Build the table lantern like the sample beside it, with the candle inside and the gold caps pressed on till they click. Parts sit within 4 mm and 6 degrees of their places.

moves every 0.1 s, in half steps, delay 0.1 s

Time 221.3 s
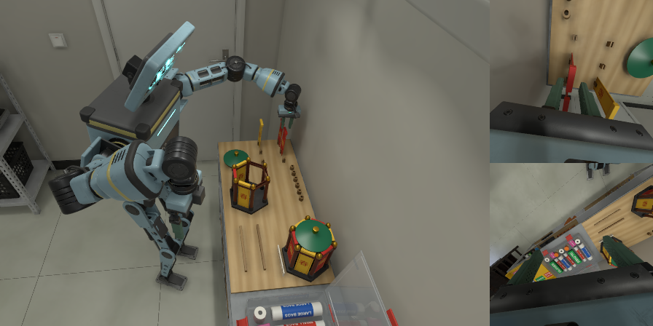C545 R471672371499600500524500597110e402652375 L566766582497600500400497492029e495693604

hold
hold
hold
L500500500500496500500
L500500500500494500500
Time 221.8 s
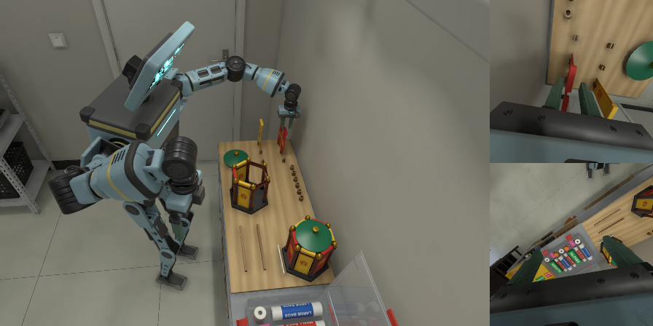C545 R471672370499600500524500597110e402652375 L566766582497600499401497490029e495693604

hold
hold
L500510500
L500520502
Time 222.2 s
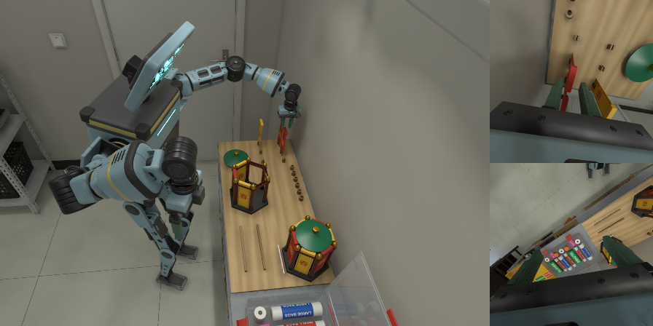C545 R470672370499600500524500597110e402652375 L566767582498600499401497487029e495694604

L500528500
L502530500500500498500
L500526500
L500516500
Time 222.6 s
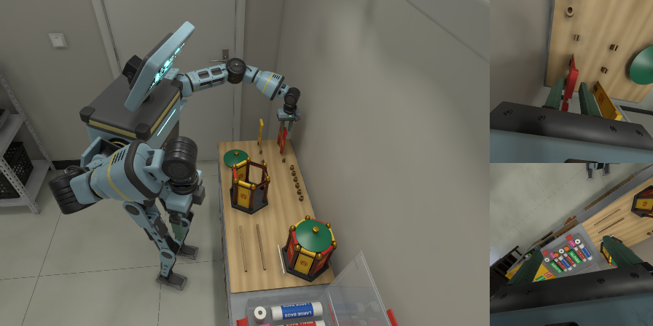C545 R471672370499600500524500597110e402652375 L566773583498600500401498487029e495696603

L500506500
hold
hold
L500500500500500500471
hold
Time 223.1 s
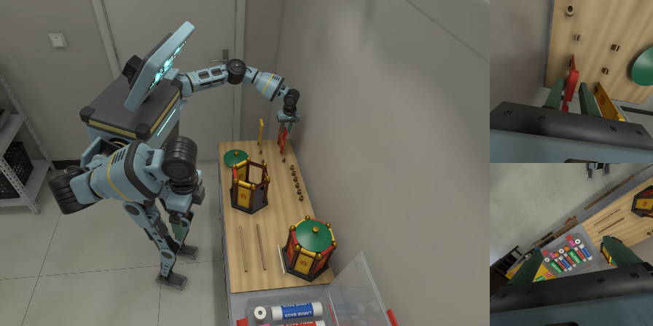C545 R471672370499600500524500597110e402652375 L566774582498600499401498487029e495697603

hold
hold
L500498500
L500482500
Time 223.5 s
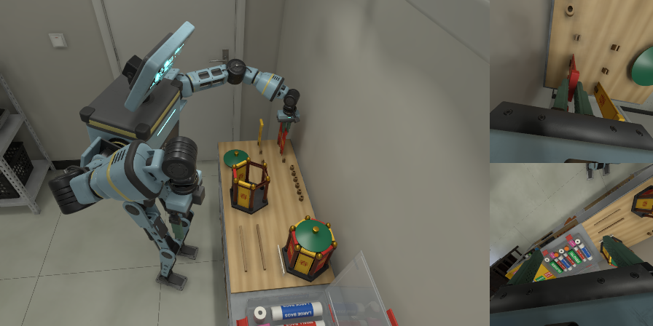C545 R471672370499600500524500597110e402652375 L566774583498600499401498487012e495697603

L500464500
L500444498
L499432496500504500500e493464503
L491428486500514500500
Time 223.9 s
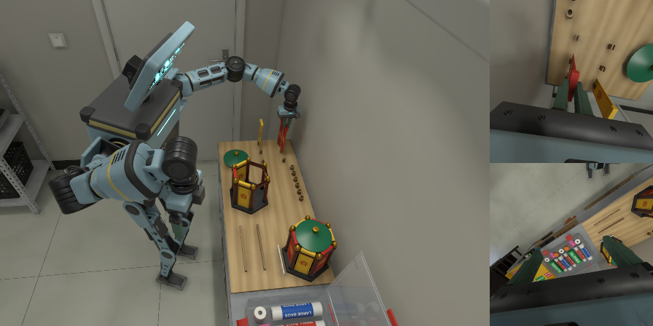C545 R471672371499600500524500597110e402652375 L566765582498600499401498488012e495694604

L484432474500524500500
L477446466500530502500
L476454462500534502500
L475464459500536500500
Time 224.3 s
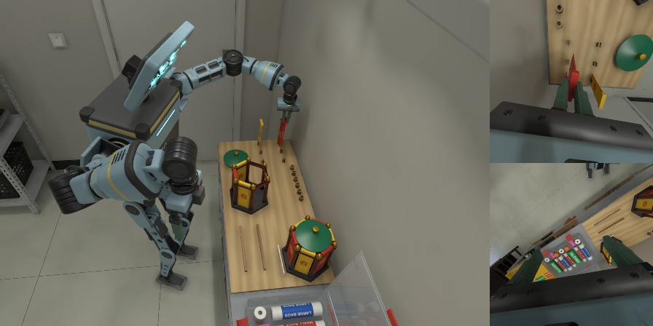C545 R471672370499600500524500597110e402652375 L562751575498600500400498510012e492686606

L475470459500538500500
L475474457500538500500
L475476457500536500500e497482497
L475478459500536500500e497482497
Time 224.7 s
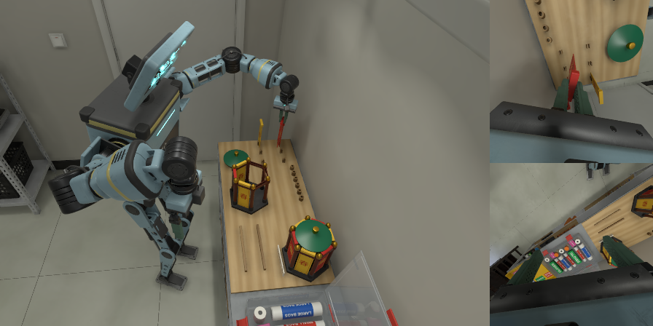C545 R471672371499600500524500597110e402652375 L556745566498600501407498537012e491682606

L475478459498536500500e499486498
L475480459498536501500e499488496
L475480459500536502500
L475482457500538500500
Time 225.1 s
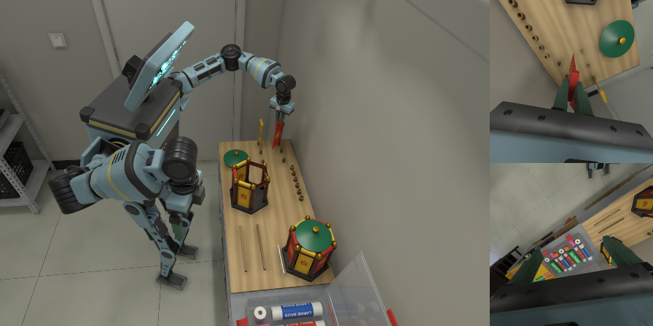C545 R471672371499600500524500597110e402652375 L551741559498600500418499558012e491680606

L473484457500538500500
L475482459500536500500
L475482459498536500500
L475484459498536500500
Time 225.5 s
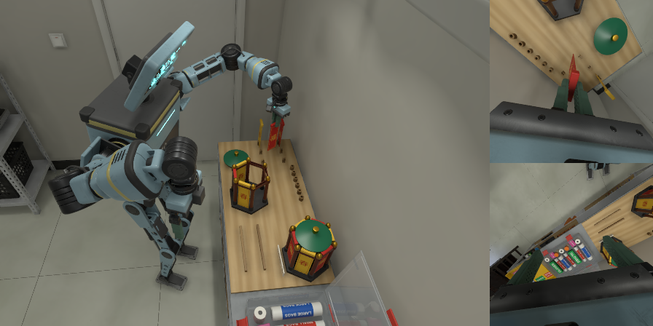C545 R471672370499600500524500597110e402652375 L546737549499600501438499578012e491678604

L475486459500536500500
L477486460500536500500
L475484457500538500500e504486482
L475486459500538502500e504484482
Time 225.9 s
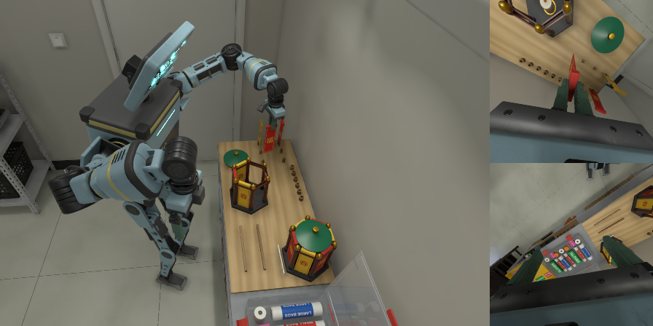C545 R471672370499600500524500597110e402652375 L540734541499600500461499592012e492677602

L475486459500536502500
L475488459500536500500
L475484457499536498500
L475488459498536500500
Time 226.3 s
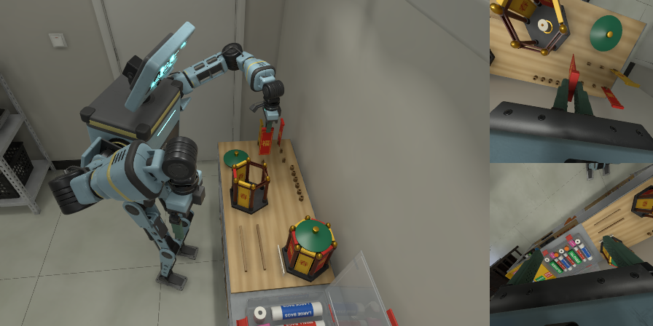C545 R471672370499600500524500597110e402652375 L535731532499600500488500599012e493674598

L473490459500538502500
L475488459500536500500
L475488457500536500500
L477490460500534500500e504490474
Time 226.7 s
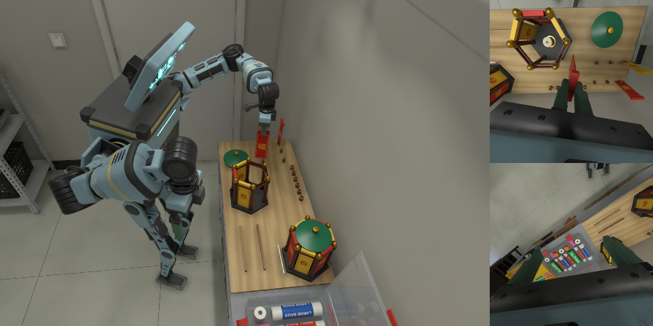C545 R471672370499600500524500597110e402652375 L528728521499600500519500598012e495673592

L478492464498532500500e504490476
L482492471498526500500
L488498481500518500500
L496496491500508500500
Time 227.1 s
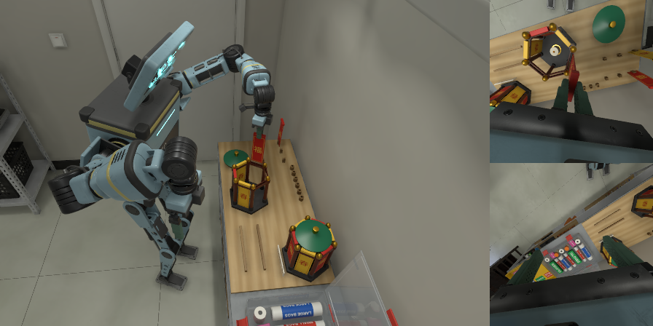C545 R470672370499600500524500597110e402652375 L525727515499600500537501593012e496672588

L499498498
hold
hold
L502504499
L502510499
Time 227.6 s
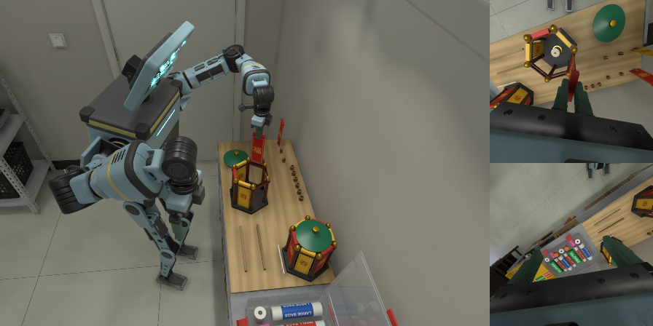C545 R470672371499600500524500597110e402652375 L524726515499600499539501592012e496671587

L502518499
L500522500
L500532500
L500544502
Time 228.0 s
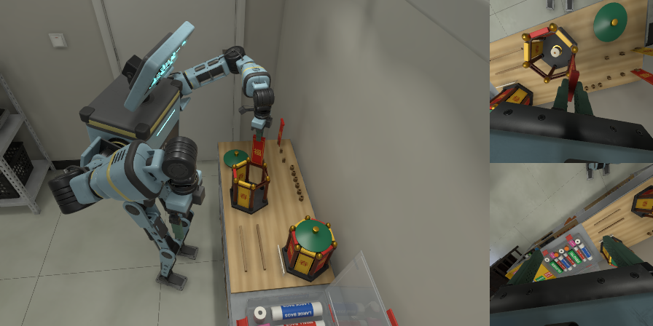C545 R471672370499600500524500597110e402652375 L525730514499600500539501592012e497673587

L500562500
L500576500e510528500
L500590500e511532496
L500598500
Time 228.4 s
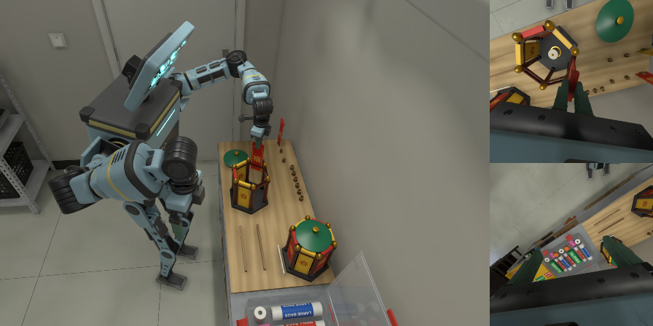C545 R471672370499600500524500597110e402652375 L525745515499600500539501592012e499680587

L500592500
L498582500
L498564500
L500544500
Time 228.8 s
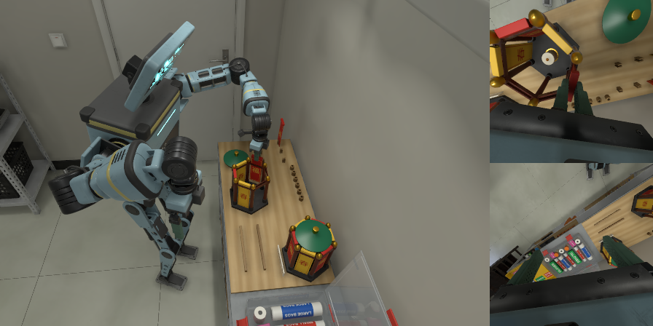C545 R471672371499600500524500597110e402652375 L524762515499600500539501592012e501688586

L500526500
L500516500e501500496
hold
hold
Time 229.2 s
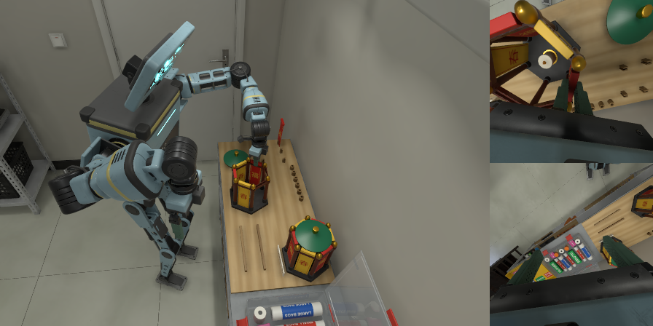C545 R470672371499600500524500597110e402652375 L524769514499600499539501592012e502690585

hold
L500502500500500500520
hold
hold
